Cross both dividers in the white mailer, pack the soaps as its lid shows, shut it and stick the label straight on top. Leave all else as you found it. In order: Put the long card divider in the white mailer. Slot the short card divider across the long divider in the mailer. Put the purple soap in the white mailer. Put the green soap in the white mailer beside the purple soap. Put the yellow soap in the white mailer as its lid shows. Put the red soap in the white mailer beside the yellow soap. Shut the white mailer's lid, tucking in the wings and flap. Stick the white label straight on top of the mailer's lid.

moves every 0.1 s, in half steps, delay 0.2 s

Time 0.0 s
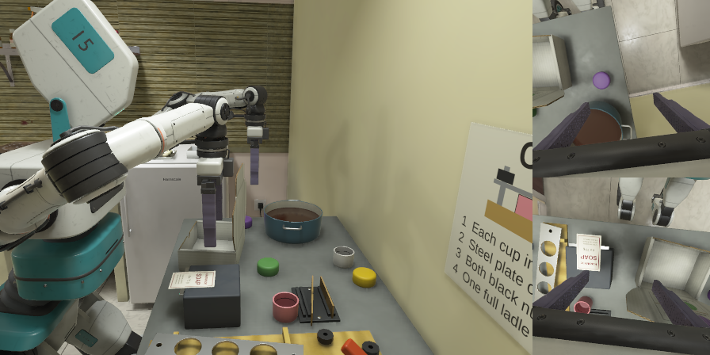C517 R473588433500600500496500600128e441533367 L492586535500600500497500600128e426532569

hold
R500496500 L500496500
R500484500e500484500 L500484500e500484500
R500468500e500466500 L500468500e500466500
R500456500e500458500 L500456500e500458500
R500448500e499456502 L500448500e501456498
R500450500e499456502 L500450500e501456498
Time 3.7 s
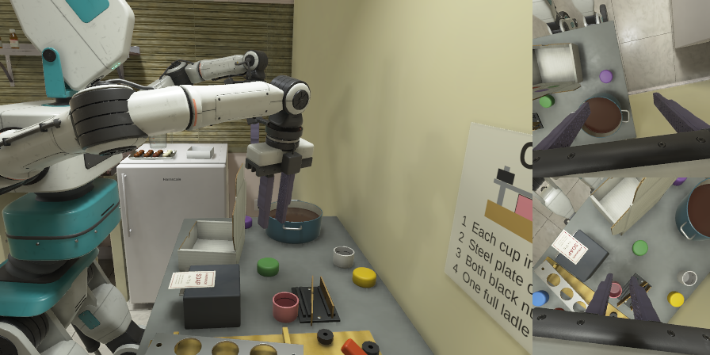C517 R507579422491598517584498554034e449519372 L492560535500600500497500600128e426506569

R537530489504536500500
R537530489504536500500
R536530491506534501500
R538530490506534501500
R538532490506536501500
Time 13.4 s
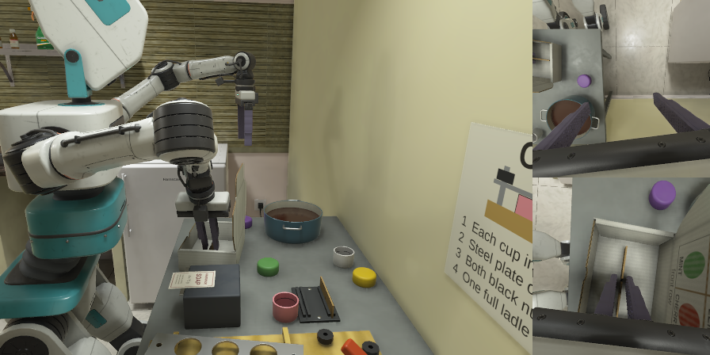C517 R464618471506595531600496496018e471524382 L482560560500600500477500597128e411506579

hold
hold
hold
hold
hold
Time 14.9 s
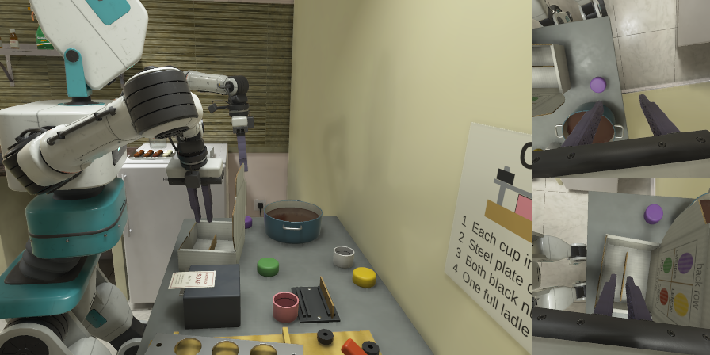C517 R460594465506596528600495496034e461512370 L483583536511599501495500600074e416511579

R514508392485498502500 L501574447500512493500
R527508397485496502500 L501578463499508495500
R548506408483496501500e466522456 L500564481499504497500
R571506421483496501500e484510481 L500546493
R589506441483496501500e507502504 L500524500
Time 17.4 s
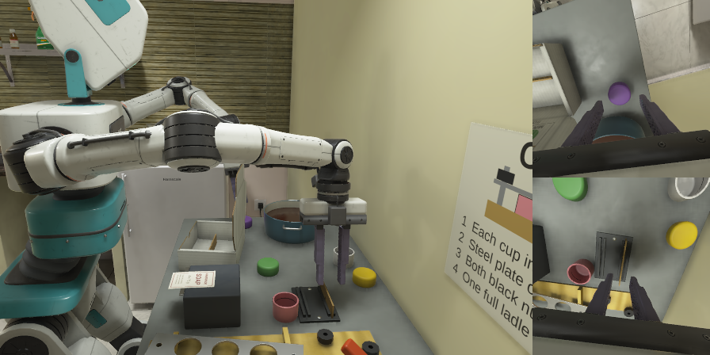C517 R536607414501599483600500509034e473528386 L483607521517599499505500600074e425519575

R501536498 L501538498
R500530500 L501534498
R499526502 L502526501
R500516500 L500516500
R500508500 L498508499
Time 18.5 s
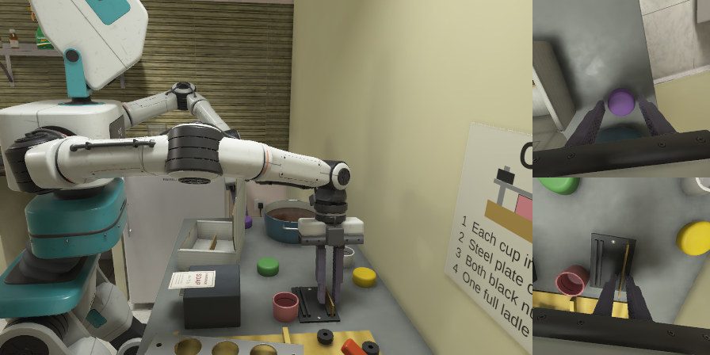C517 R536618414502598482600500510020e474533386 L484618520517599499505500600068e428523574

hold
hold
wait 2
R500484500 L502486501
R500464500 L500470500
R499440502 L500450500
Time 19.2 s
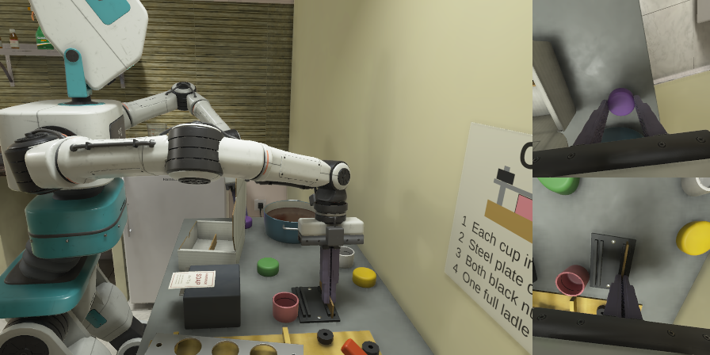C517 R536618414501598482600500509002e474532386 L484618521517599499505500600051e427522574

R497422501 L497436501
R481414500500496500500 L496420502
R461420500500488500500 L490414505e473462507
R433448502500478500500 L471424513500500500500e460464516
R409478504499472502500e462470435 L456444518e452474525
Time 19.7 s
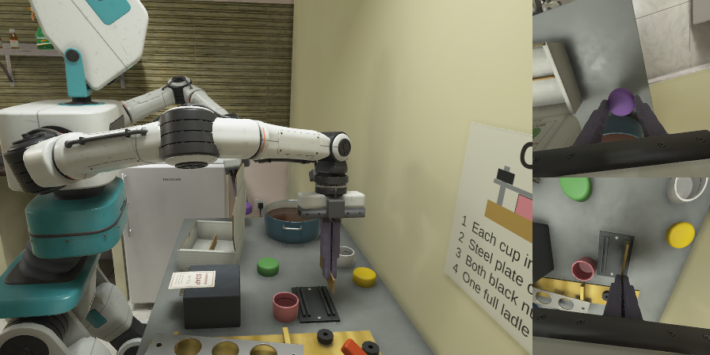C517 R533599414503598483599499512002e470522380 L483601521517599499505500600051e422514576

R397494504499470502500e461478437 L455466520
R397500504501468503500e462488440 L465482519
R397504504500468504500 L480494509
R397504504500468504500
R398504507501466503500 L500500500
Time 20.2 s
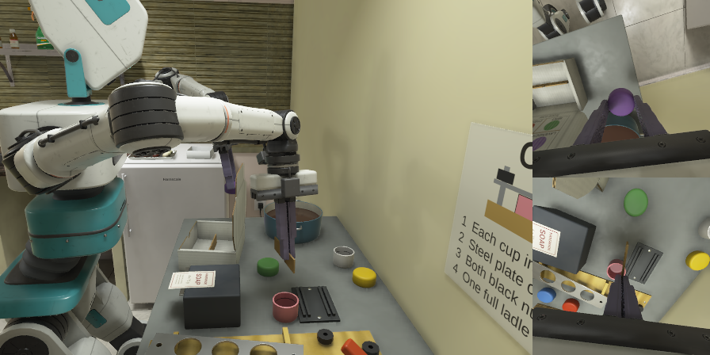C517 R508593415508598484592499539002e459517363 L473590526517598499505500600051e412511582

R399504509501466503500
R405502518499466502500e481496482
R414502528499466502500e490488497
R425504539500464504500
R438502549500464504500
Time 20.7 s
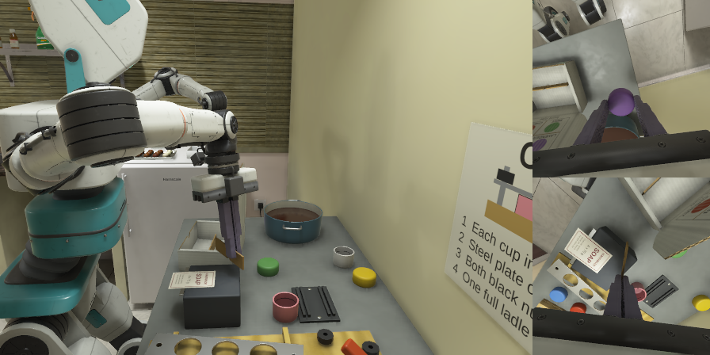C517 R481594418513598487574499567002e452517355 L473590526517599499505500600051e412511581

R451502559501464503500
R462502568502464501500
R476502579502464501500e534474572
R489502589502464501500
R501500596500466500500
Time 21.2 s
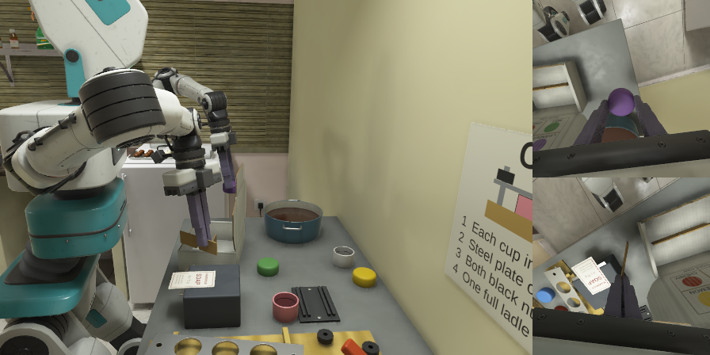C517 R466594434516598491547500588002e460511369 L473590526517599499505500600051e412511581

R510500599500466500500
R516502603502466501500
R518502599503468499500e520500580
R517500580503476499500
R512498554503484499500
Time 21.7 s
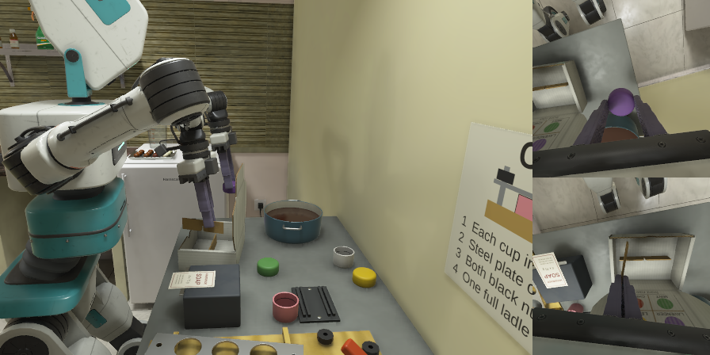C517 R468595461517599496516501599002e469509394 L473590526517599499505500600051e412511581

R507498527503490499500
hold
hold
hold
hold
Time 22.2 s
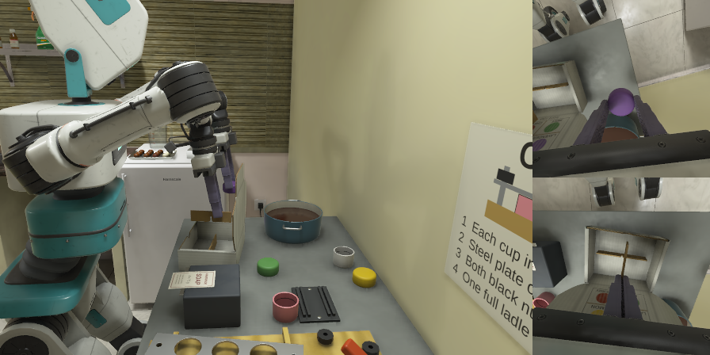C517 R470594471517598499504500600002e470510399 L473590526517599499505500600051e412511581

R499524497
R499546495
R499560495
R499562497
R498550499
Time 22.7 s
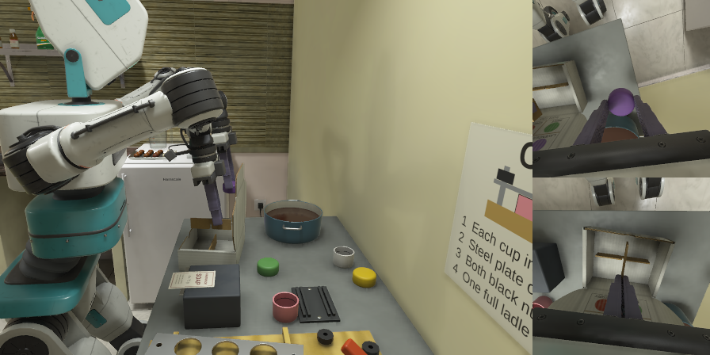C517 R470603470517598499505500600002e472514400 L473590526517599499505500600051e412511581

R500536500
R501528498e502506508
R500524500e501504510 L500500500
R500524500e503510511
R500528500e505516508
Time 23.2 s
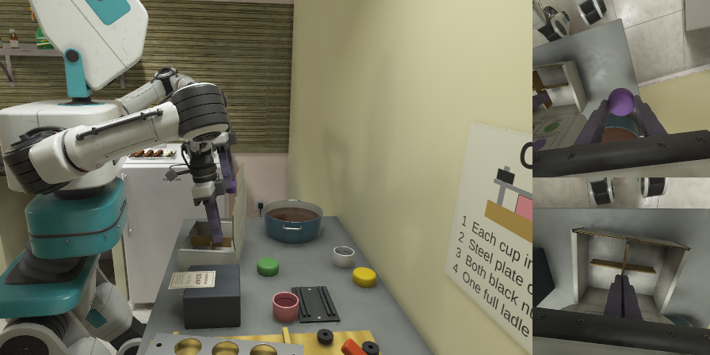C517 R470613470517598499505500600002e473519403 L473590526517599499505500600051e412511581

R500530500
R500528500
R500516500
hold
R499506497
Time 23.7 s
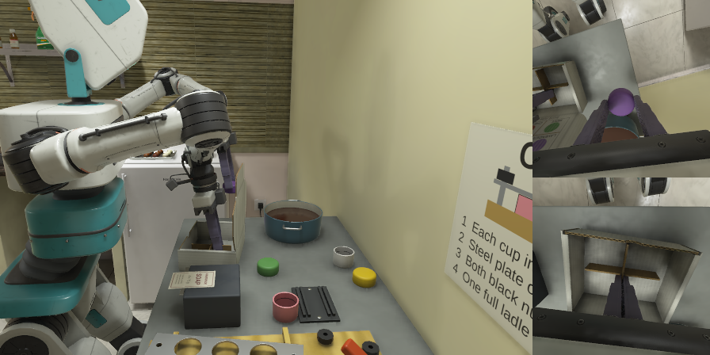C517 R470619470517598499505500600002e474522404 L473590526517598499505500600051e412511581

R499500497
R500492500
R500486500
hold
hold
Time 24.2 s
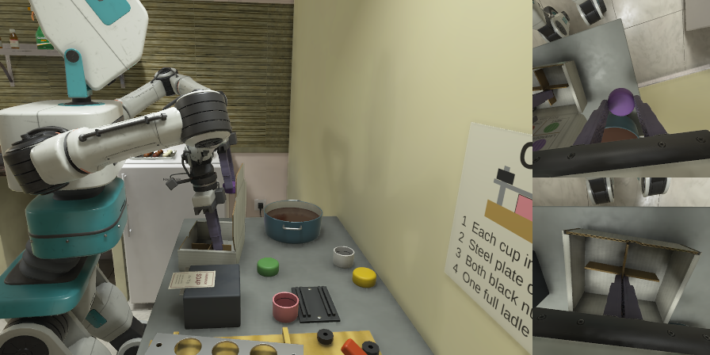C517 R470617470517598499505500600002e474521404 L473590526517599499505500600051e412511581

hold
R508500502498500499500
R513504505
R511510504500502500500
R508512502500502500516
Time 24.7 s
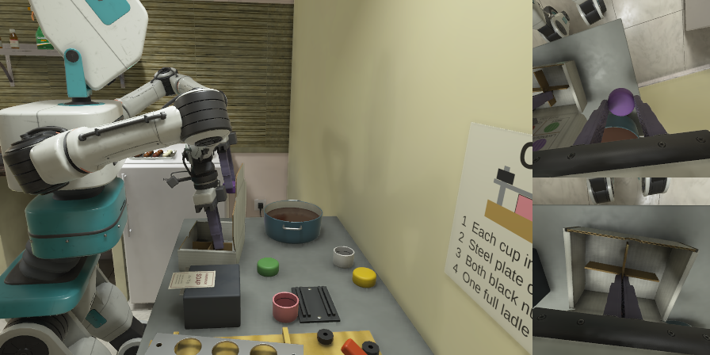C517 R471617471518598499504501600002e474521404 L473590526517599499505500600051e412511581

R504508500
R502504501
hold
hold
hold
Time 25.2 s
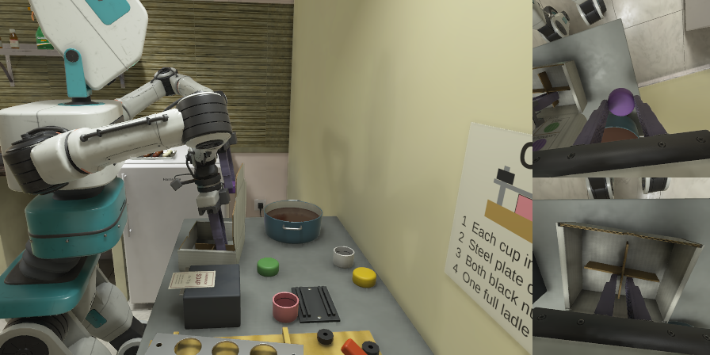C517 R472619471517598498505501600018e474522405 L473590526517599499505500600051e412511581

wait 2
R497482501
R493464500
R491450499
R489438498500500500540
R484424492500504500540
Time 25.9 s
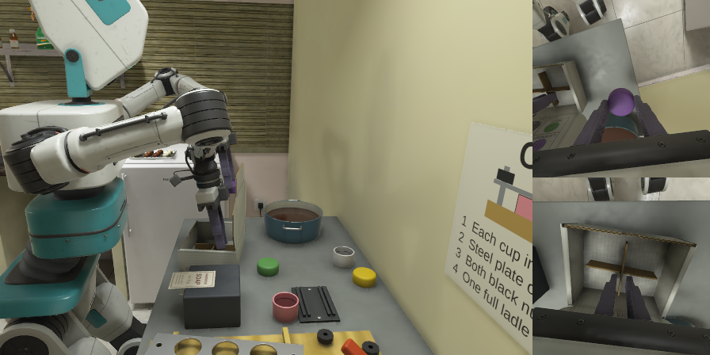C517 R471614471518598498505501600018e473519404 L473590526517599499505500600051e412511581

R481422484500510500540
R484450465500522500540e483466466
R488482446500532500538e485478459 L499500497
R490496436499536502500e487488452 L501502479
R490498436499538502500 L501502456
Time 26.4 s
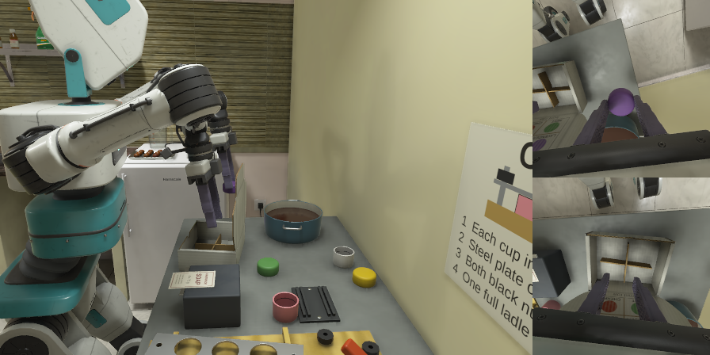C517 R467597465518598497518500598058e469510395 L473590526517599499505500600051e412511581

R490500436500538500500 L500504430
R490500436500538500500 L500508411
R490500436500538500500 L499510401e554482432
R491500437500536500500 L500508400e551482426
R491500437499536502500 L500506400
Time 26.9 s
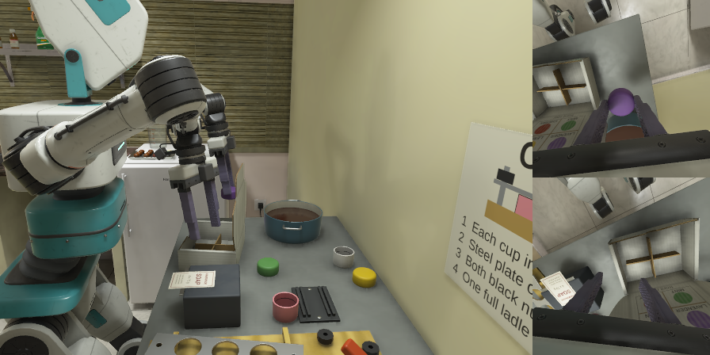C517 R464597447515598491552499586074e464509381 L473592509517599500505499600051e424507568

R493500438499536502500 L499508404498500499500
R499498443498536499500 L499508425
R504498446498538499500e476504458 L499504448
R511498451499538502500e475506460 L499502474
R516498454499536502500 L501500491
